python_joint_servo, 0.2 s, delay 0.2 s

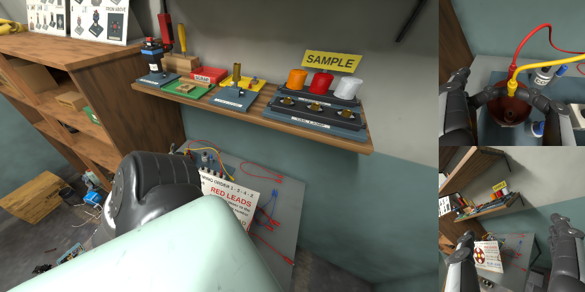R joints -16 51 51 142 -53 29 -165, 407 -222 576, 51 86 -7, 80 -50 -34, 126, tips 0 -75 145, 23 74 147, 0 74 147, -23 74 147. L joints -34 16 64 83 -36 0 118, 234 761 109, 75 48 -46, 54 -84 1, 8, tips 0 13 130, 23 -78 145, 0 -13 132, -23 -86 142. Torso joints 938. Base. Head 61 43. Camera 91 73 811, 35 64 -68, 88 -48 0
right.servo_j([-0.272, 0.892, 0.894, 2.477, -0.930, 0.510, -2.886])
right.gripper.move(0.126)
right.move_thumb(0.000, -0.075, 0.145)
right.move_index(0.023, 0.074, 0.147)
right.move_middle(0.000, 0.074, 0.147)
right.move_ring(-0.023, 0.074, 0.147)
left.servo_j([-0.592, 0.275, 1.123, 1.450, -0.631, 0.001, 2.057])
left.gripper.move(0.008)
left.move_thumb(0.000, 0.013, 0.130)
left.move_index(0.023, -0.078, 0.145)
left.move_middle(0.000, -0.013, 0.132)
left.move_ring(-0.023, -0.086, 0.142)
torso.move(0.938)
base.move(0.000, 0.000, 0.000)
head.move(1.067, 0.752)

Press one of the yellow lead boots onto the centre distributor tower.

right.servo_j([-0.273, 0.891, 0.895, 2.476, -0.931, 0.510, -2.888])
left.servo_j([-0.594, 0.274, 1.126, 1.460, -0.633, -0.005, 2.062])
left.gripper.move(0.000)
left.move_thumb(0.000, 0.002, 0.123)
left.move_index(0.023, -0.076, 0.146)
left.move_middle(0.000, 0.005, 0.121)
left.move_ring(-0.023, -0.089, 0.141)
head.move(1.065, 0.751)
